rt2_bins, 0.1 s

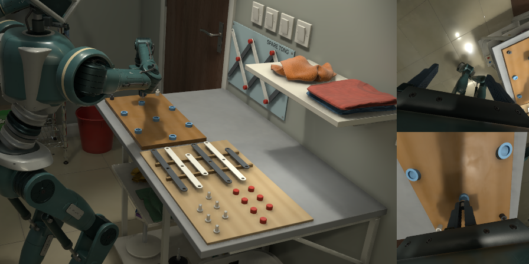R 545 43 71, 1 0 -100, -91 42 -1, 8. L 331 358 253, 0 0 -100, 42 -91 0, 110. Base. Camera -916 -1443 862, 71 57 -42, 65 -76 7

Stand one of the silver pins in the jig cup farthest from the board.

0 127 129 122 128 128 128 255 128 128 128 128 128 128 0 128 128 128
